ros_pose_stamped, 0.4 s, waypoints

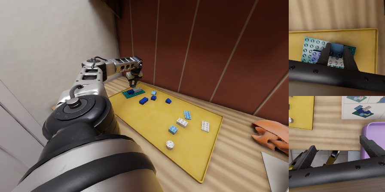R 327 -91 247, 27 22 -94, 64 -77 0, 110. L 329 742 59, -3 38 -92, 100 9 0, 30. Base. Head 62 34. Camera 81 78 418, 39 74 -56, 88 -47 0
right_pose: {position: {x: 0.3275, y: -0.0910, z: 0.2468}, orientation: {x: -0.925, y: -0.337, z: -0.167, w: 0.059}}
right_gripper: {position: 0.1100}
left_pose: {position: {x: 0.3291, y: 0.7422, z: 0.0591}, orientation: {x: -0.663, y: -0.723, z: -0.133, w: 0.143}}
left_gripper: {position: 0.0305}
base: {forward: 0.0000, left: 0.0000, turn_left: 0.000}
head: {pan: 1.085, tilt: 0.589}

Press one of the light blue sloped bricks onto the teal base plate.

left_pose: {position: {x: 0.3307, y: 0.7428, z: 0.0398}, orientation: {x: -0.660, y: -0.725, z: -0.132, w: 0.143}}
left_gripper: {position: 0.0000}
base: {forward: 0.0001, left: 0.0000, turn_left: 0.000}
